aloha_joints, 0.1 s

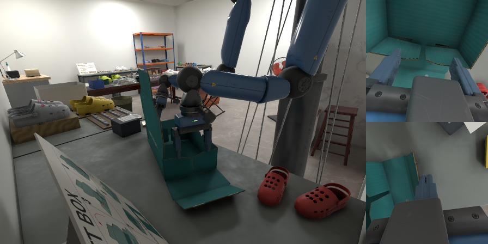R joints 23 3 87 28 -79 -22, 504 -283 57, 37 35 -86, 2 -93 -37, 0. L joints -12 7 95 -1 -102 -77, 463 138 93, -1 1 -100, -100 -2 1, 92. Torso joints 780. Base. Camera 654 641 387, -29 -89 -34, -95 32 -4
[-0.202, 0.118, 1.650, -0.009, -1.783, -1.349, 0.98, 0.398, 0.059, 1.515, 0.495, -1.374, -0.390, 0.00, 0.780, 0.000, 0.000, 0.000]

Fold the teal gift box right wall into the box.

[-0.192, 0.139, 1.577, 0.005, -1.757, -1.362, 1.00, 0.385, 0.061, 1.555, 0.569, -1.438, -0.333, 0.39, 0.778, 0.000, 0.000, 0.000]
